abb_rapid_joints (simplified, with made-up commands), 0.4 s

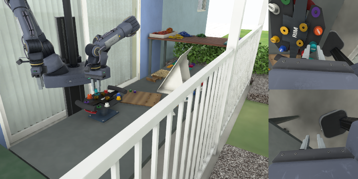R joints -13 13 -22 130 -25 38 117, 321 -262 158, 0 0 -100, -96 28 0, 27. L joints 7 59 49 97 -65 70 21, 448 18 133, 0 1 -100, -76 -65 0, 22. Torso joints 539. Base. Camera 1523 -305 597, -81 43 -39, 47 88 0
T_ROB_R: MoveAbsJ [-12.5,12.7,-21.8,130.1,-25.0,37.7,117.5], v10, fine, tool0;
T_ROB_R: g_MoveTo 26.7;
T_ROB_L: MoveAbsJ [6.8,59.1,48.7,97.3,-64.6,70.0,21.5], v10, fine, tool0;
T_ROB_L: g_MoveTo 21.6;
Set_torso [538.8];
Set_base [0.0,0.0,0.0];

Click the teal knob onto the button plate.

T_ROB_L: MoveAbsJ [7.0,59.9,47.6,97.9,-65.6,68.7,21.9], v30, fine, tool0;
T_ROB_L: g_MoveTo 0.1;
